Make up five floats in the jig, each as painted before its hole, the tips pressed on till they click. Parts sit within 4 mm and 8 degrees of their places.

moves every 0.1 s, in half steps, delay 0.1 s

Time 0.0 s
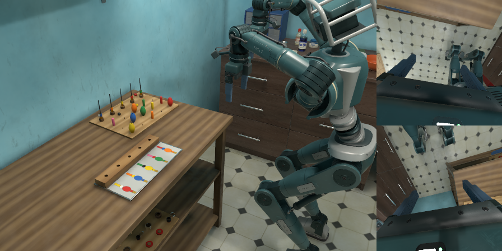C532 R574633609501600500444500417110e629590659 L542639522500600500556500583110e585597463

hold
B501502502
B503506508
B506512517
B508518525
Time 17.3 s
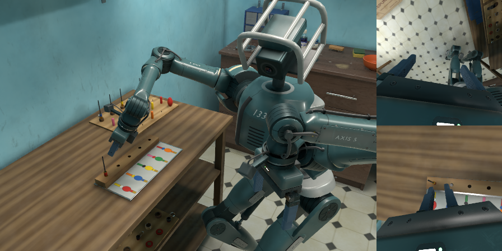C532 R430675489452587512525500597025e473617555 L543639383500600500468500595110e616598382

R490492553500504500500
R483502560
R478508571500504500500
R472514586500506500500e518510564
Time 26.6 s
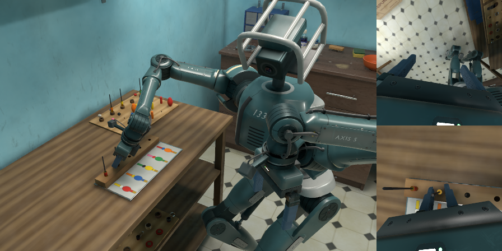C532 R429698498452587511522500598025e472627562 L543639383500600500468500595110e616598382

hold
hold
hold
R508486497
R518468497
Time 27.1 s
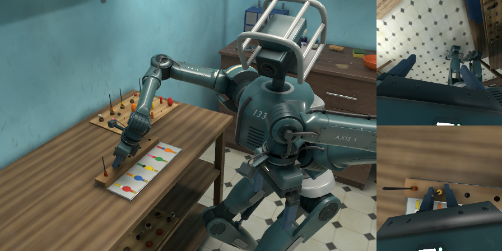C532 R429697498452587511522500597025e472627562 L543639383500600500468500595110e616598382

R528450497500502500500
R532440499
R532440503500504500500e512464509
R528444511
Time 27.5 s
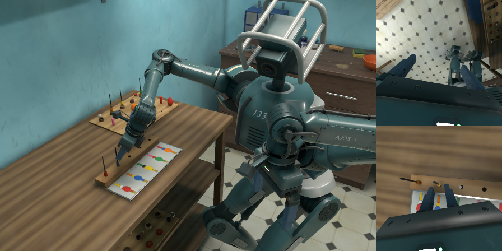C532 R436685498452587512524500597025e474621564 L543639383500600500468500595110e616597382

R523452518500502500500
R518460524500502500500
R514468535500504500500
R508476541500504500500
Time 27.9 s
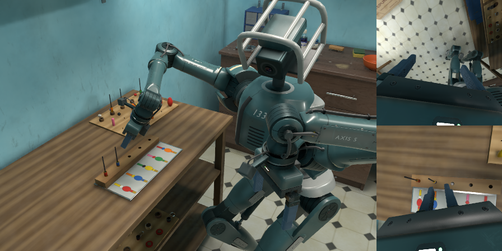C532 R440676502452587512525500597025e476617568 L543639383500600500468500595110e616597382

R503484550500504500500
R498492557502504499500
R490500567502504499500
R484506579500506500500e531514562
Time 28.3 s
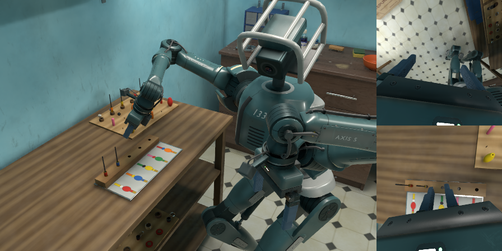C532 R440673513453587514528500596025e480617578 L543639383500600500468500595110e616597382

R479512596500508500500e540520570
R476516605500508500500e546528575
R477518610500508500500
R477516612503510500500
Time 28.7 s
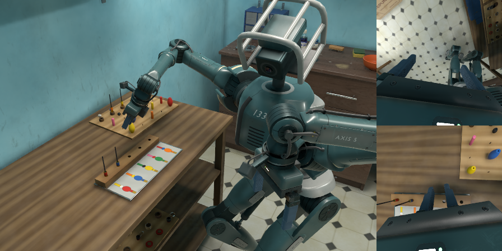C532 R436676534454587516533500594025e488622593 L543638383500600500468500595110e616598382

R477516610503510500500
R477516610500510500500
R476518611500510500500
R476516611501510502500
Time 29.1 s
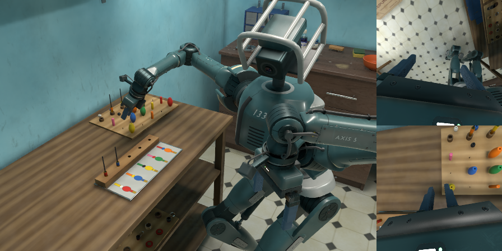C532 R431680558455587520540500592025e499630606 L543639383500600500468500595110e617598382

R477516610501510502500
R477514610500508500500
R477516610502508499500
R476516608500508500500
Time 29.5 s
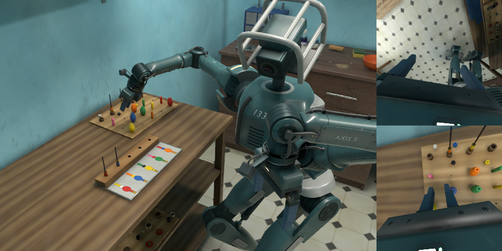C532 R426683582457587522546500589025e509637613 L543639383500600500468500595110e617598382

R477516610501508502500
R479516608501506502500
R478514601500506500500
R480512590
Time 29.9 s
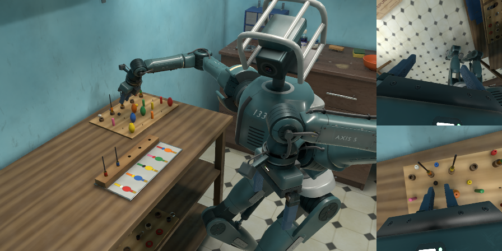C532 R421687605458587525550500586025e515641616 L543639383500600500468500595110e617598382

R485510564501504502500
R492504536
R496502515
hold
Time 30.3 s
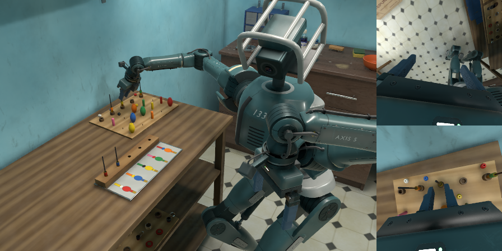C532 R418688617458587526552500585025e515641616 L543639383500600500468500595110e617598382

hold
hold
hold
R495510504
R489524506
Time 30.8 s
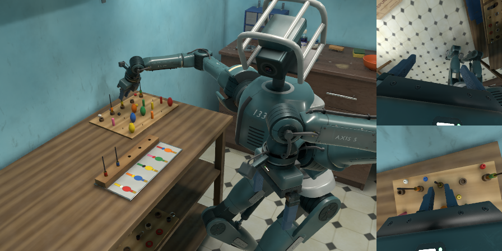C532 R418689617458587526552500585025e515641616 L543639383500600500468500595110e616597382

R483534508
R482538509
R487528510
R492516506
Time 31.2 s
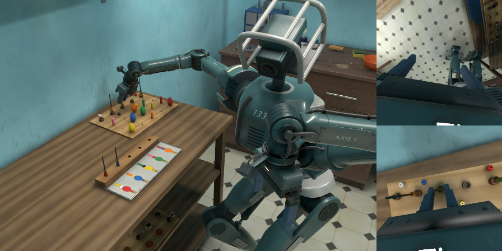C532 R415696619458587526552499585025e512640615 L543639383500600500468500595110e616597382

hold
hold
R500500500500500500474
hold
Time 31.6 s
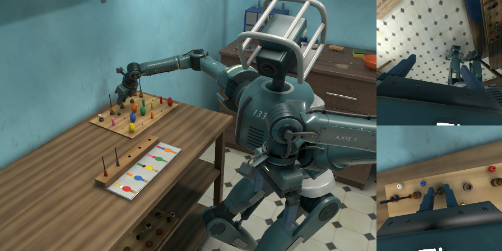C532 R414697620458587526552500585025e511640614 L543639383500600500468500595110e616597382

hold
hold
hold
hold
R500486500
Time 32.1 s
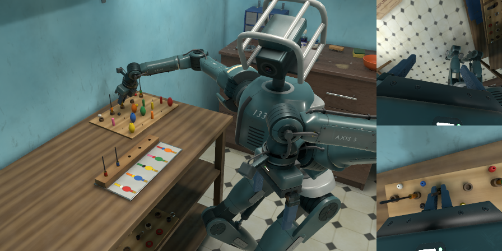C532 R414697620458587526552500585010e511640614 L543639383500600500468500595110e616597382

R500470500
R502456499
R502448496500498500500
R503448490
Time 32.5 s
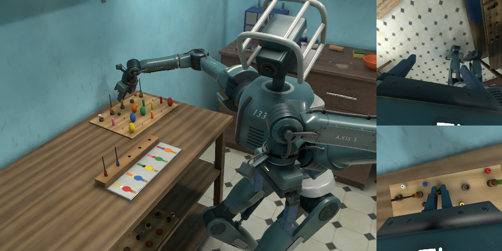C532 R414692620458587526552500585010e512640614 L543639383500600500468500595110e616597382

R504454482500498500500
R507462472500498500500
R511470464500498500500
R512478456500496500500
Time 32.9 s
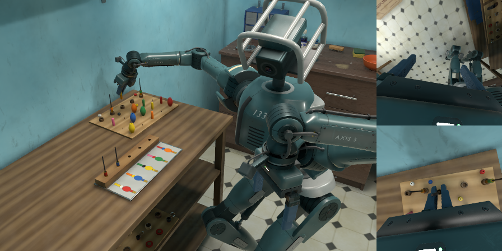C532 R415682616458587525551500586010e512639615 L543639383500600500468500595110e616597382

R512486449
R514492439500496500500
R517498430500494500500
R523504418499492498500
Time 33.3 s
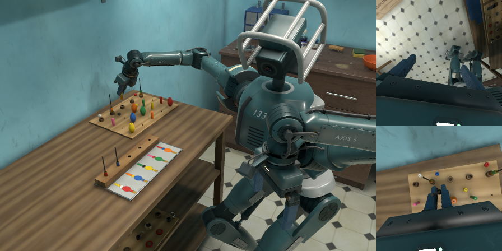C532 R418678605457587524548500587010e512639615 L543639383500600500468500595110e616597382

R525508404499492498500
R528508397500490500500
R528510397500490500500
R528510397500490500500e472484483
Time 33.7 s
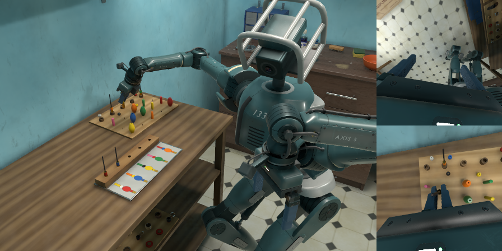C532 R423679585455587522543499590010e511639614 L543639383500600500468500595110e616597382

R526510395499490498500e466478478
R526510395499490498500
R528510397500490500500
R528510394500490500500
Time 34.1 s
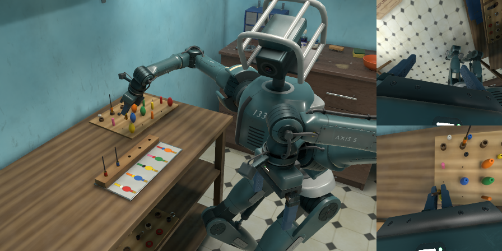C532 R429682563454587519536499593010e503635609 L543639383500600500468500595110e616598382

R526510395500490500500
R528512397499490498500e447478450
R528512397499490498500e446474441
R528510397500492500500
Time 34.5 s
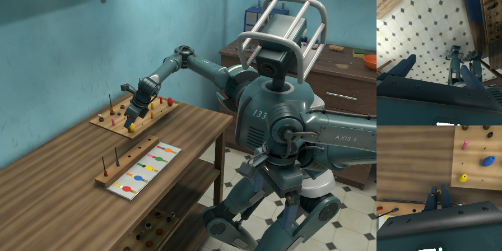C532 R435684540453587515529499596010e492631600 L543639383500600500468500595110e616598382

R528512397500492500500
R525516406
R521518422499496498500
R513516448498496501500
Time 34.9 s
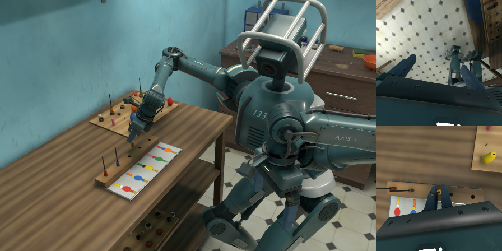C532 R441687519452587513524499597010e481628585 L543639383500600500468500595110e616597382

R507514472
R503508490
hold
R500500500
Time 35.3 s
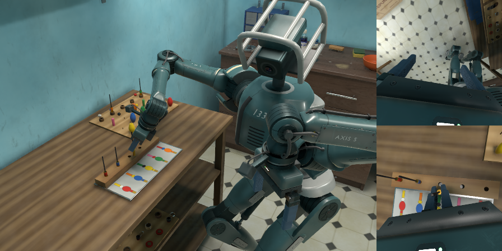C532 R443689511451587512523499597010e477629578 L543639383500600500468500595110e616597382

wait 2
R490500503
R479500506
R476502508e502496503
R479504506
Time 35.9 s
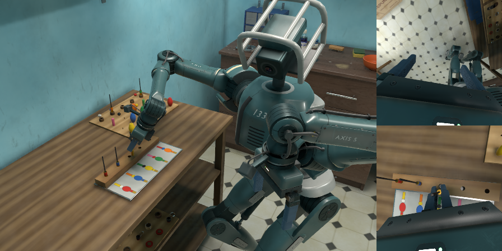C532 R441690512452587512523499597010e477629578 L543639383500600500468500595110e617597382

R485506504
R494508502
R498510501
R500512500
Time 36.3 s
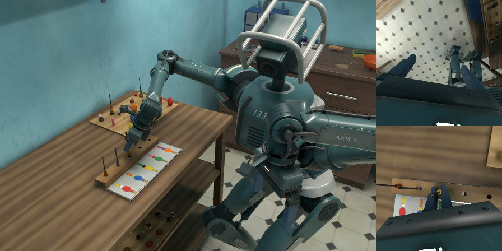C532 R438691512451587512523499597010e477629579 L543639383500600500468500595110e617597382

R500518500
R500522500
R500522500
R500520500
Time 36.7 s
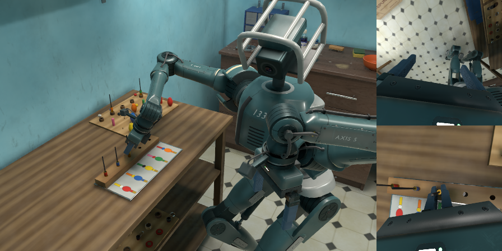C532 R438695513451587512523499597010e477631578 L543639383500600500468500595110e617597382

R500512500
hold
hold
R500500500499500498515
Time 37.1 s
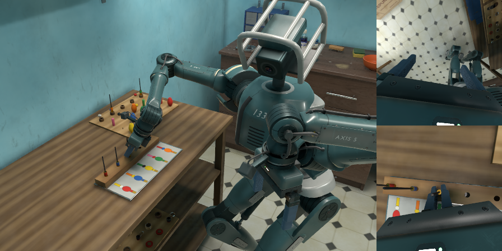C532 R438697513451587512523499597010e476632578 L543639383500600500468500595110e617597382

hold
hold
hold
hold
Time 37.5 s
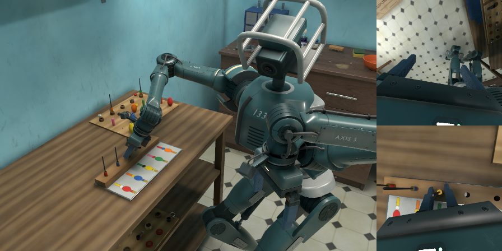C532 R438697513452587511523500597025e476632578 L543639383500600500468500595110e617597382

hold
hold
hold
R508486497
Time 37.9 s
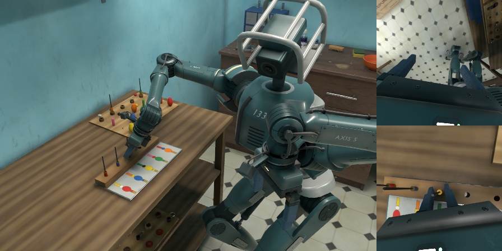C532 R438697513452587511523500597025e476632578 L543639383500600500468500595110e617597382

R518470497
R526452498
R530446503500502500500
R530446510500504500500e512472513
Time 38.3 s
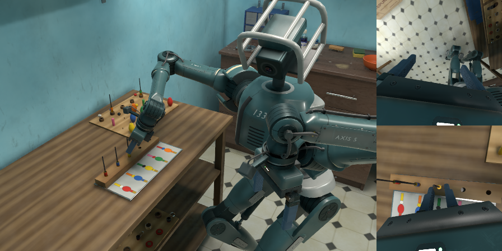C532 R442688512452587511523500597025e478628580 L543639383500600500468500595110e616597382

R526454518500504500500e515474516
R520464530502504499500
R517470540502504499500
R512478549500504500500
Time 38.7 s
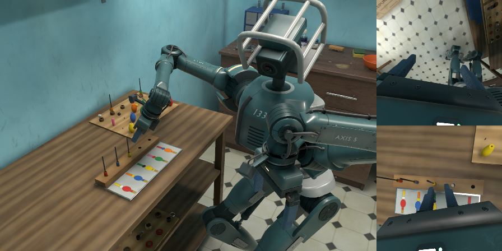C532 R447681517452587513526500597025e480625583 L543639383500600500468500595110e616597382

R505484556500506500500
R500494570500508500500
R496502585500508500500
R492506599500508500500
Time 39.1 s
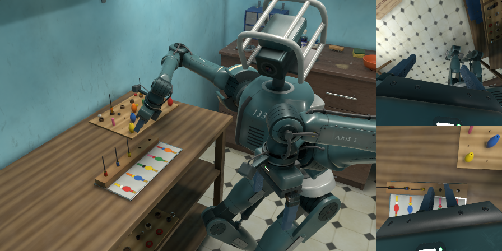C532 R448678533453587515531500595025e491628598 L543639383500600500468500595110e617597382

R490508610502510499500
R491510614502512499500
R489512616501514502500
R489512616501514502500
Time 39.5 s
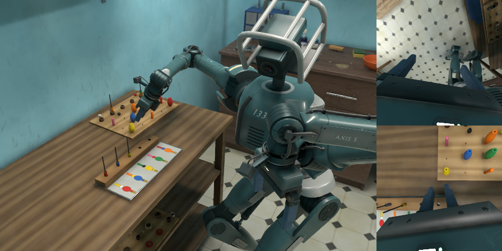C532 R446680554455587519537500593025e503634609 L543639383500600500468500595110e617597382

R491510614502512499500
R491510614500512500500
R491510614500514500500e566530521
R491510614500514500500e556532515
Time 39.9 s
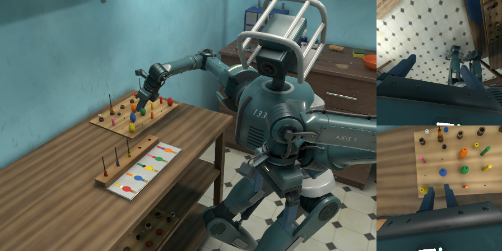C532 R444682579457587523546500589025e519642618 L543639383500600500468500595110e617597382

R490510613501512502500e548528511
R490510613503512500500e542520509
R491510614502512499500e535516506
R491510614500512500500e525512504
